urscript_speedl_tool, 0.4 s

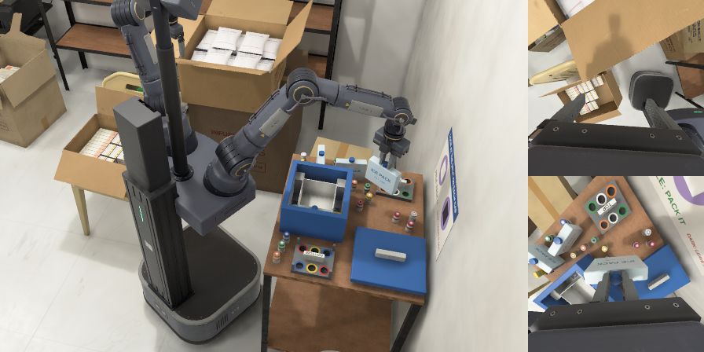R 441 1180 1223, 1 100 0, 69 -1 -72, 21. L -358 1144 1859, 0 100 0, 71 0 -71, 110. Base. Camera 1436, 2 72 70, 100 -2 0

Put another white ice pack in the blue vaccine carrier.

speedl(in_tool([-0.084, -0.056, -0.062, 0.01, -0.01, 0.69]), a=5) # right
rq_move(229) # right
speedl(in_tool([0.000, 0.000, 0.000, 0.00, 0.00, 0.00]), a=5) # left
rq_move(0) # left
set_base([0.000, 0.000, 0.000])
